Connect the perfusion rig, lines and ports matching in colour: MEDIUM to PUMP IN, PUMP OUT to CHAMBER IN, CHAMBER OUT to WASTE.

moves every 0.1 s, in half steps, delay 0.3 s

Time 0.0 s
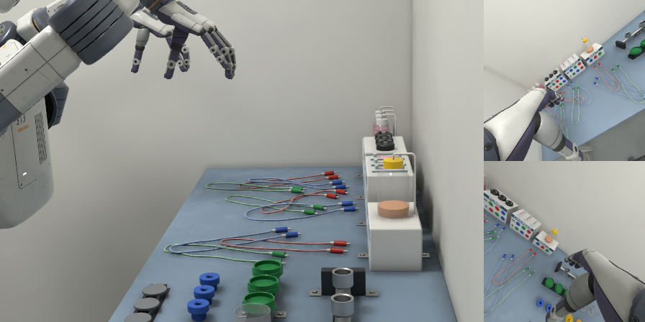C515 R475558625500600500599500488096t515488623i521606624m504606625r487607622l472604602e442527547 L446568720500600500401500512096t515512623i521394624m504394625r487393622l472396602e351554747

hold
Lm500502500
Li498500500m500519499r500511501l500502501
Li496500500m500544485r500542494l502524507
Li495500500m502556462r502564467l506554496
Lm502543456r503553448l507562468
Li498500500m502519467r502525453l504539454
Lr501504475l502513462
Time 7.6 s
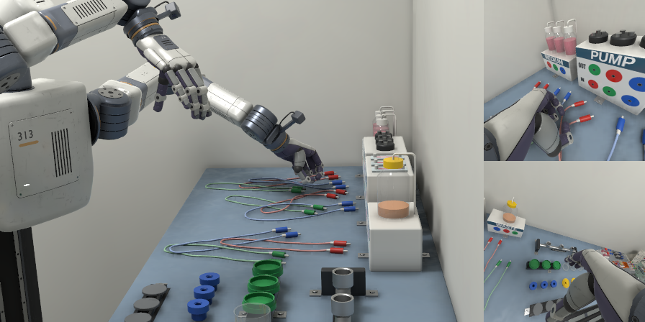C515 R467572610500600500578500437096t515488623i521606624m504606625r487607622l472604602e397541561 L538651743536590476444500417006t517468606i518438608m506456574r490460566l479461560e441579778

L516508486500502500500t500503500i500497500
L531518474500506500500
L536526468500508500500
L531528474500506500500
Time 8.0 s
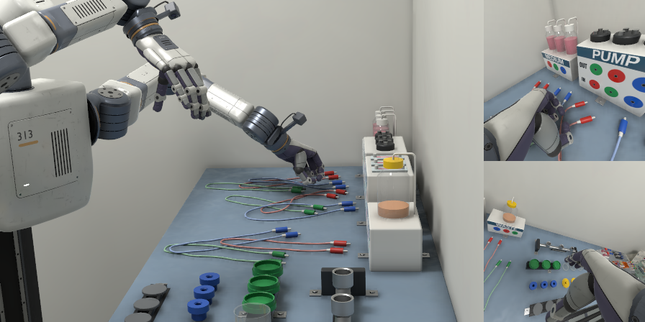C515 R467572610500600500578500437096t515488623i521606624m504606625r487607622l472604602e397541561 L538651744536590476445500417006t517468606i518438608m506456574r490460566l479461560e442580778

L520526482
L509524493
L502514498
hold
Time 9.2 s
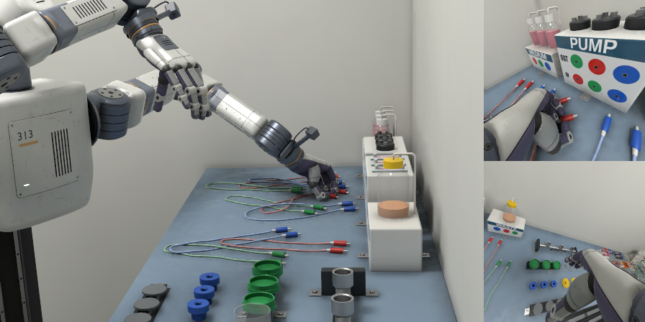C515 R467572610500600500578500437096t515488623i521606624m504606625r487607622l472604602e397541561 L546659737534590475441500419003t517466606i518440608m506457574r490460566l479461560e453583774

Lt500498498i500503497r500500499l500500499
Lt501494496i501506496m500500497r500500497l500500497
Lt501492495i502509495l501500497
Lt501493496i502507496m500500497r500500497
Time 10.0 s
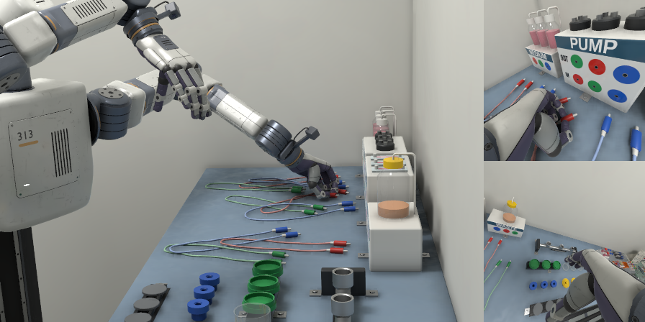C515 R467572610500600500578500437096t515488623i521606624m504606625r487607622l472604602e397541561 L546659737534590475441500419000t518465606i520444608m506456571r490460563l479461557e453583774

L500496500m500500497l500500498
L498476502
L494452501m500499498r500499498l500499498
L486432500500496500500e470498512
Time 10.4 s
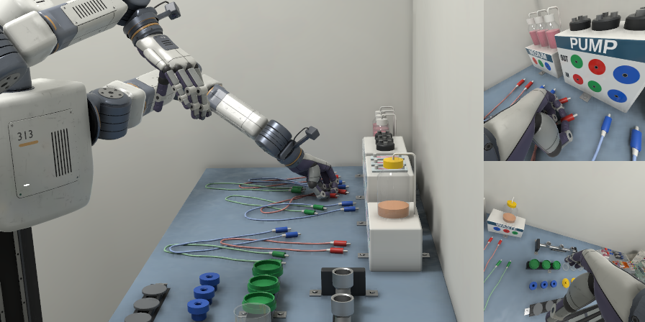C515 R467572610500600500578500437096t515488623i521606624m504606625r487607622l472604602e397541561 L546659737534590475441500419000t518465606i519444608m506456567r490460560l479460554e453583774

L478418497500490500500
L467412492500482500500t500496498i500505498m500500499r499499499l500499499
L457410487502476500500t500495497i500506497
L453410486500474500500t501494497m500500499r499499499
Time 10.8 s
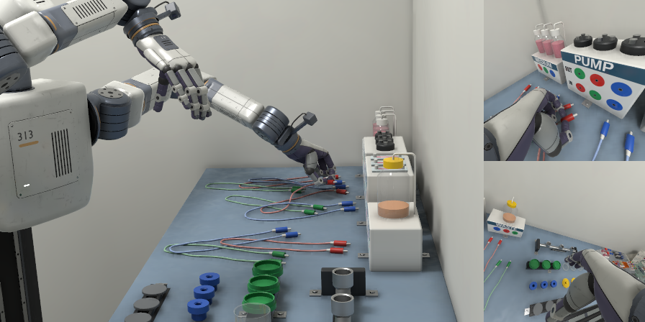C515 R467573610500600500578500437096t515488623i521606624m504606625r487607622l472604602e397541561 L544648737535590475443500418001t518465606i519444608m506455565r490459557l479459552e449582776

L451410486500472500500t501493496i502507496r500498499
L451410486500472502500t501491495i502508495m500499499
L454410484500472502500i502509495
L460422485500476500500
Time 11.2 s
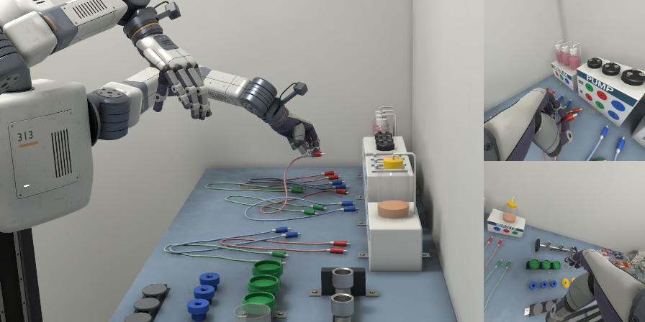C515 R467572610500600500578500437096t515488623i521606624m504606625r487607622l472604602e397541561 L535629735539590482458500409001t518465606i519444608m506455564r490458557l478458551e445581777

L467438488500480500500
L483466494
hold
L500500500t500492496i500508495
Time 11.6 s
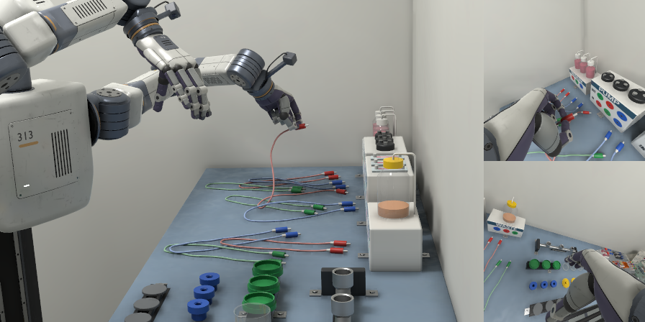C515 R467572610500600500578500437096t515488623i521606624m504606625r487607622l472604602e397541561 L526611732542590490475500403001t518465606i520445608m506455563r490457556l478458551e447582776

Lt500495498i500505497
Lt500496498i500504497
Li501504498
hold
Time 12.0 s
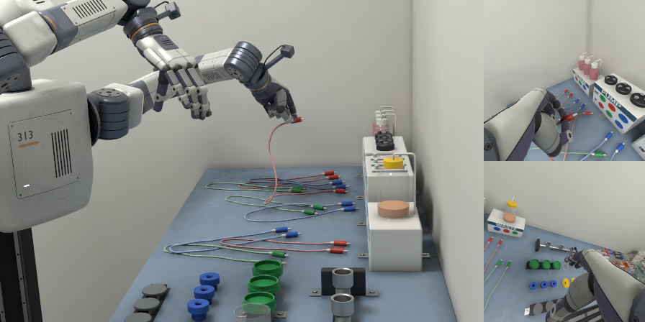C515 R467572610500600500578500437096t515488623i521606624m504606625r487607622l472604602e397541561 L524608732542590491478500402001t518465606i519445608m506455563r490457556l478458551e449582775

Lm500501501
hold
hold
hold
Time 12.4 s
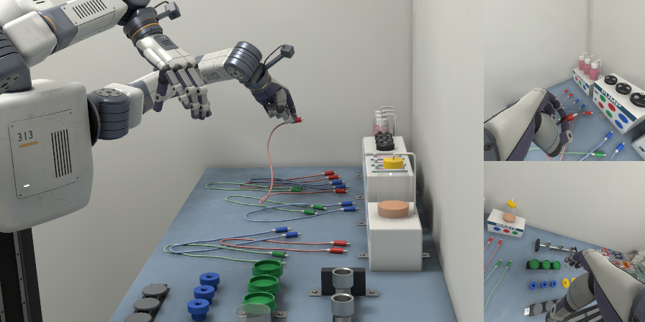C515 R467572610500600500578500437096t515488623i521606624m504606625r487607622l472604602e397541561 L524608732542590491478500402001t518465606i519444608m506455563r490457556l478458551e449582775

hold
hold
hold
hold
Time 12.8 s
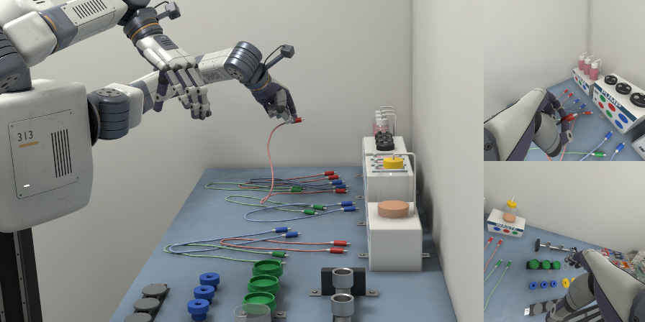C515 R467572610500600500578500437096t515488623i521606624m504606625r487607622l472604602e397541561 L524608732542590491478500402000t518465606i519444608m506456564r490457556l478458551e449582775

hold
hold
hold
hold
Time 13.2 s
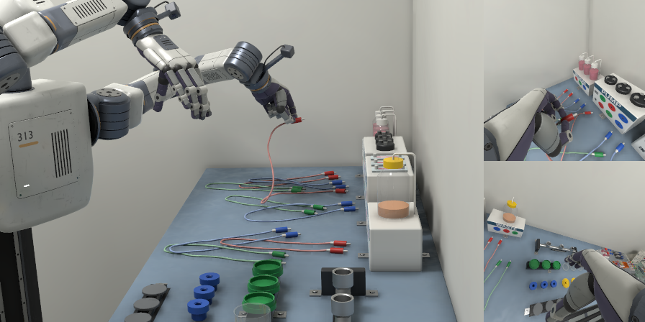C515 R467572610500600500578500437096t515488623i521606624m504606625r487607622l472604602e397541561 L524608732542590491478500402000t518465606i519444608m506456564r490457556l478458551e449582775

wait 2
L503504472500502500500e522490489
L507508442500506500500e545492477
L510516415500510500500e569508464
L513518407500512500500e580528455
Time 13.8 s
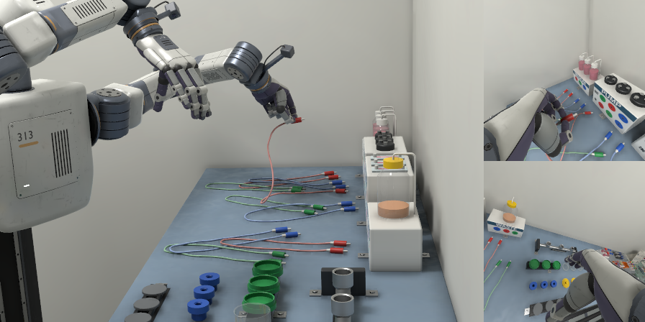C515 R467572610500600500578500437096t515488623i521606624m504606625r487607622l472604602e397541561 L524608732542590491478500402000t518465606i519444608m506456564r490457556l478458551e449582775

L511514431e561522463
L504506464500504500500
L500504484
L499504488
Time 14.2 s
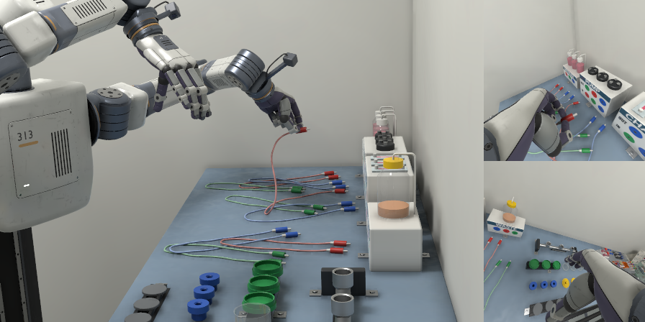C515 R467573609500600500578500437096t515488623i521606624m504606625r487607622l472604602e397541561 L527611714541590488471500404000t518465606i519444608m506456564r490457556l478458551e462584769

L504504486500502500500
L504506484
L504506484500502500500
L502504486500502500500
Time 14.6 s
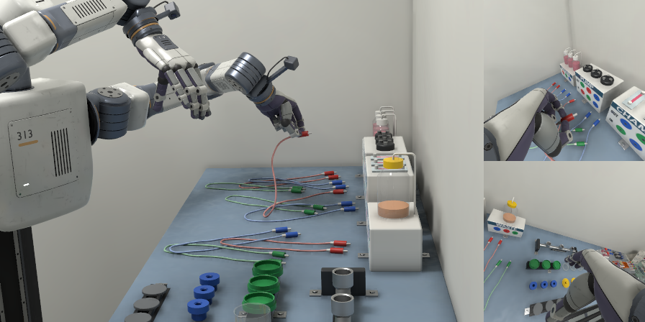C515 R467572610500600500578500437096t515488623i521606624m504606625r487607622l472604602e397541561 L527612710541590487470500405000t518465606i519444608m506456564r490457556l478458551e467586766

L502504486
Re500500502 L502504484500502500500e509496491
L504504484500502500500e507494493
L502506484e509498489
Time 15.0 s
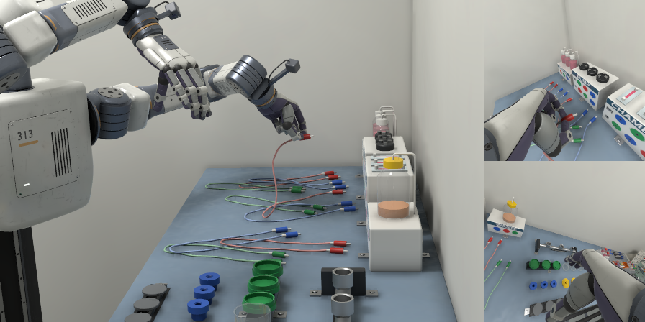C515 R467572610500600500578500437096t515488623i521606624m504606625r487607622l472604602e397541561 L528613707541590487469500405000t518465606i519444608m506456564r490457556l478458551e470587764

L502506484498502500500e511508491
L501508488e507510493
L503508492e509512493
L504510486500502500500e511514491
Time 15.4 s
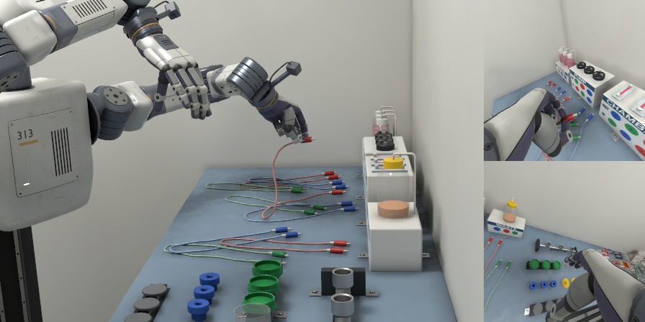C515 R467572610500600500578500437096t515488623i521606624m504606625r487607622l472604602e397541561 L528614704540590486468500405000t518465606i519444608m506456564r490457556l478458551e472586762

L504510482e511518489
L504512482502502500500e509516491
L504510484502502500500e489366493
L502510484e493382493
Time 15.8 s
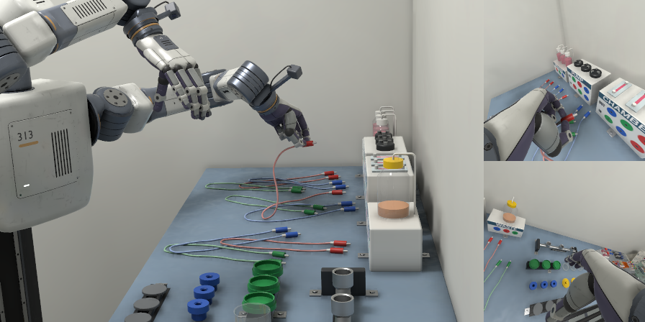C515 R467572610500600500578500437096t515488623i521606624m504606625r487607622l472604602e397541561 L529616701540590485466500406000t518465606i519444608m506456564r490457556l478458551e474589760

L502512480500502500500e486334486
L505516474
L506522466500504500500
L507516475
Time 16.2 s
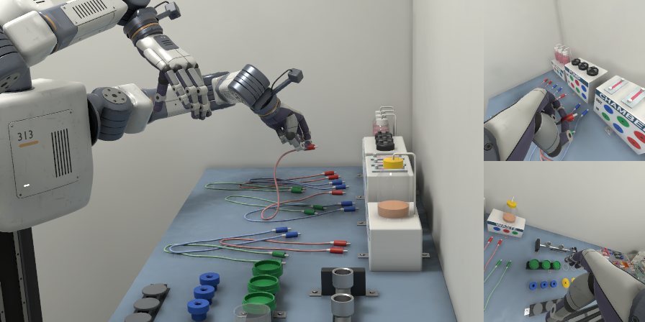C515 R467572610500600500578500437096t515488623i521606624m504606625r487607622l472604602e397541561 L530618700540590485465500406000t518465606i519444608m506456564r490457556l478458551e475590759

L506518483500502500500
L512544467500506500500
L518572452500508500500
L522586448500508500500
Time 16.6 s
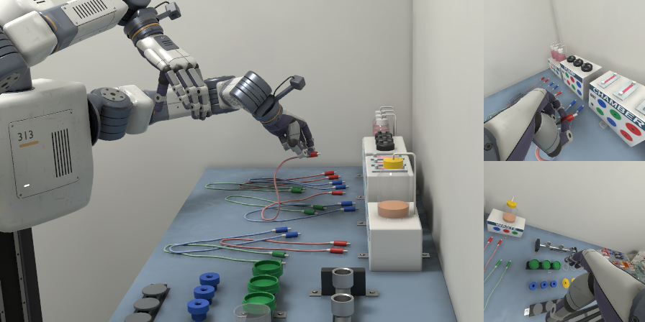C515 R467573609500600500578500437096t515488623i521606624m504606625r487607622l472604602e397541561 L531621694540590485464500407000t518465606i519444608m506456564r490457556l478458551e479592756

L524590451500508500500
L524588455500508500500i501505496
L519584458500508500500t500495498i501506496m500499499
L516574470t500494497i501507495
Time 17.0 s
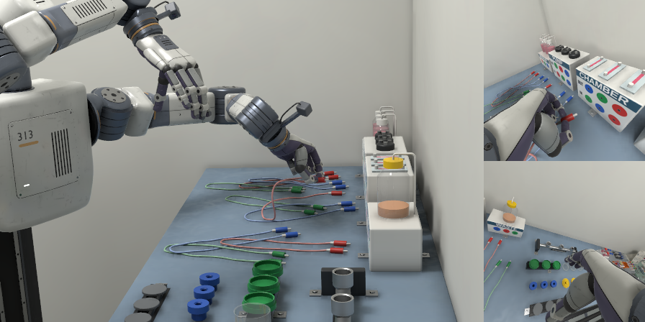C515 R467573610500600500578500437096t515488623i521606624m504606625r487607622l472604602e396541561 L535636685539590482459500409000t518465606i519444608m506456564r490457556l478458551e483598750

L513562479t500493497i501508496
L507550491500502500500i502508495
L502536498t500496498i501505497
L500518502t500499499i500501499
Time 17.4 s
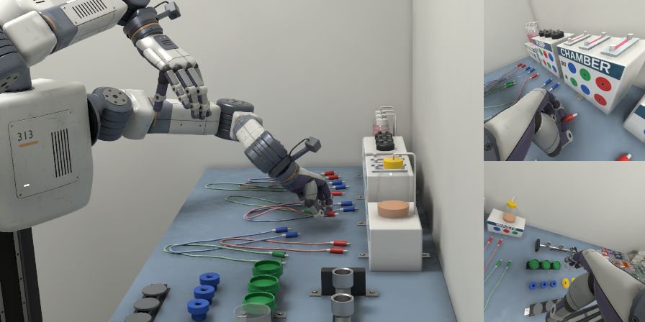C515 R467572610500600500578500437096t515488623i521606624m504606625r487607622l472604602e396541561 L539653677538591481455500411001t518465606i519444608m506455563r490457556l478458551e487606743

Lt500502500i499498500
Lt500504501i499496500
Lt500507501i499491500m500500501r500501501l500500501
L500500500t499507501m500501505r500502503l501502503
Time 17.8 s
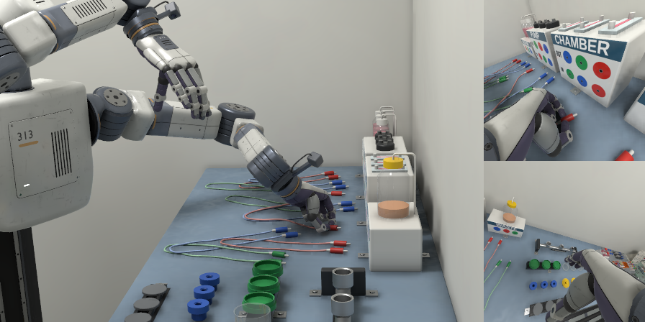C515 R467572610500600500578500437096t515488623i521606624m504606625r487607622l472604602e397541561 L540659677538591481454500411001t518465606i519444608m506455563r490457556l478458551e487609742

Lt500502500m500502507r500501503l500501503
Li500499500m500502508r500502506l501502505
L500498500m500500506r500500504l500500504
L498492502t500499500m500500504r500501503
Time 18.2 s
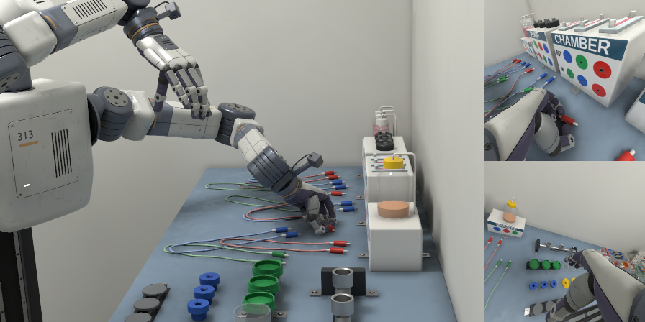C515 R467573610500600500578500437096t515488623i521606624m504606625r487607622l472604602e397541561 L540659677538591481454500411012t518473607i518436608m506455566r490458558l478459553e487609742

L492482503t500499499m500500503r500500504l500501503
L481470508t500495498i501504498m500500501r500501502l501501501
L478466511t500498500i500501500m500500501r500500503l501501502
L487478510t500496499i500504498m500500499r499500500l501500500
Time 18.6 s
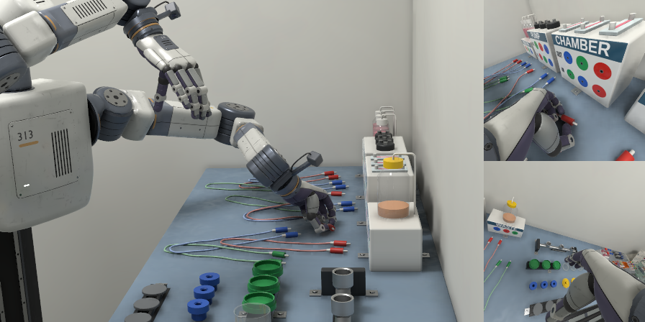C515 R467573610500600500578500437096t515488623i521606624m504606625r487607622l472604602e397541561 L539658677538591481454500411011t518471607i518435608m506457573r490459563l478460557e487609742

L496494503t501494498i501506498m500500497r500500497l500499498
Lt501492496i502509496r500500497l501500497
Li501507497m500500497r500500497l501500497
Lt500496499i500504499m500500497r500500497l501499498
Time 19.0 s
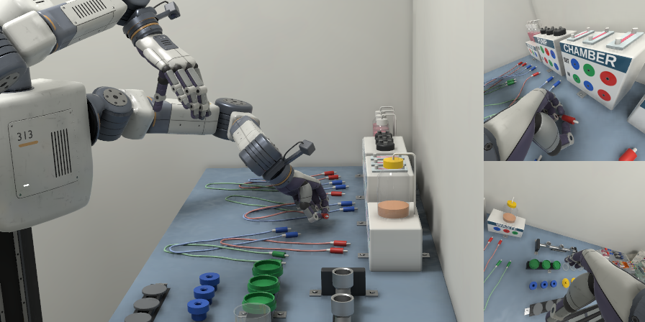C515 R466572610500600500578500437096t515488623i521606624m504606625r487607622l472604602e397541561 L536653679538590481454500411006t518468606i518438607m506457573r490460565l479461559e486606744

Lt500499500i500502500m500500497l500500498
Lt500500501i500501501m500500497r500500497l500500498
L500494504t500501501i500499501m500500497r500499497l500500498
L496472518500498500500t500500501i500501501m500499498r500499498
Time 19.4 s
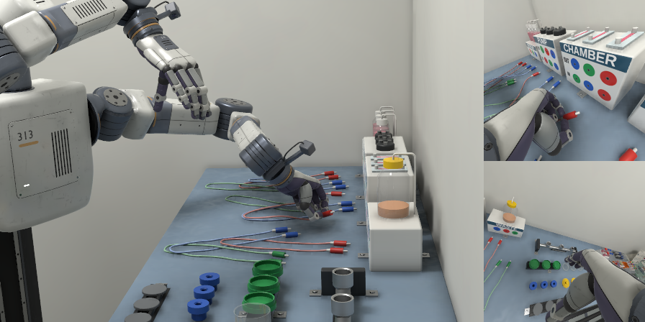C515 R467572610500600500578500437096t515488623i521606624m504606625r487607622l472604602e397541561 L536653679538591481454500411000t518464604i519442606m506457569r490460561l479460555e486606745

L493458539m500499500r500499500l500499500
L499470570500494500500i500501500m500500502r500499502l500500501
L506490597500492500500t500499500m500500503r500500503l500500502
L509498608500490500500
